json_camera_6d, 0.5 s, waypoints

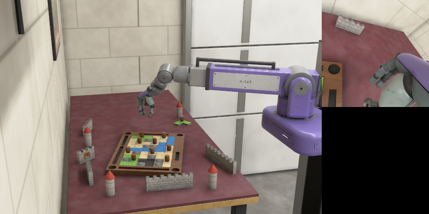R -68 30 1727, 1 95 31, -74 -20 64, 29, tips 15 26 122, 24 69 123, 6 70 123, -8 31 78, -18 32 70. Base. Camera 672, -1 -95 -32
{"arm": {"position": [-0.068, 0.030, 1.727], "rotation": [-0.670, 0.242, -0.702, -0.742, -0.201, 0.639], "gripper": 0.029, "thumb": [0.015, 0.026, 0.122], "index": [0.024, 0.069, 0.123], "middle": [0.006, 0.070, 0.123], "ring": [-0.008, 0.031, 0.078], "little": [-0.018, 0.032, 0.070]}, "base": [0.000, 0.000, 0.000]}

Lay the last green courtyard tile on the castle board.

{"arm": {"position": [0.030, 0.001, 1.820], "rotation": [-0.096, 0.315, -0.944, -0.995, -0.020, 0.095], "gripper": 0.029, "thumb": [0.015, 0.026, 0.122], "index": [0.023, 0.069, 0.123], "middle": [0.006, 0.070, 0.123], "ring": [-0.008, 0.031, 0.078], "little": [-0.018, 0.032, 0.070]}, "base": [0.000, 0.000, 0.000]}
